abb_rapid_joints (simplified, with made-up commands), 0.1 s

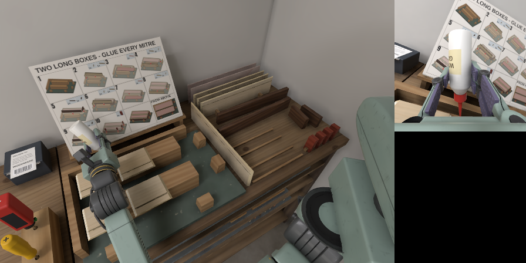R joints -52 68 65 106 101 35 -20, 879 -127 178, 68 -73 -10, -64 -65 41, 40. Torso joints 598. Base. Camera 445 244 693, 18 -68 -71, -97 -24 -1
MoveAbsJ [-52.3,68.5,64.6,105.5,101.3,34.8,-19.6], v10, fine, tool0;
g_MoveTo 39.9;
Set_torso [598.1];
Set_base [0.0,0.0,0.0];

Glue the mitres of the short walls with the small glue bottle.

MoveAbsJ [-52.4,68.1,65.1,108.6,96.2,34.0,-7.4], v200, fine, tool0;
g_MoveTo 33.9;
